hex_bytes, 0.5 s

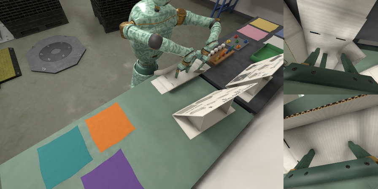R 344 803 767, 0 100 0, 85 0 53, 110. L 458 764 819, -32 93 -19, 53 1 -85, 69. Base. Camera 818, 0 82 57, 100 0 0

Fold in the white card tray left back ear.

8008008008008008000007AF87285B7FF7F28005FE800800800
